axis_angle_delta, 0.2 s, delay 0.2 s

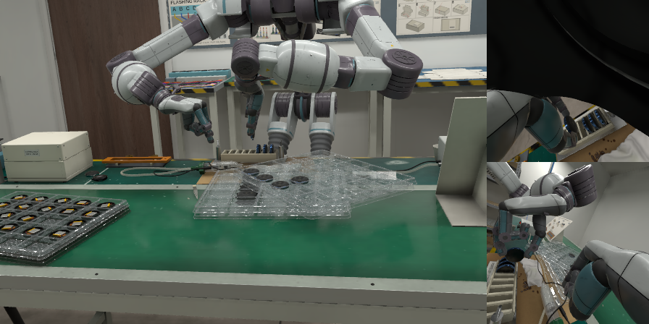R 650 -95 111, -1 45 -89, 41 82 41, 0, tips 30 54 100, 26 60 154, 8 54 93. L 522 -3 119, 3 -13 -99, 98 22 0, 22, tips 21 -28 153, 23 -85 155, 9 -55 79. Base. Camera 1962 519 441, -90 -35 -27, -34 94 -6

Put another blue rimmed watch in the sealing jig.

right position: 0.0 0.0 0.0; rotation: -0.63 0.47 -0.61 0.1; thumb: 0.0 0.0 0.0; index: 0.0 0.0 0.1; middle: 0.0 0.0 0.0
left position: -0.7 -0.7 -1.8; rotation: -0.20 -0.09 -0.97 3.1; gripper: 0.7; thumb: 0.1 -1.1 -0.2; index: 0.2 1.1 -0.2; middle: 0.0 0.1 0.1
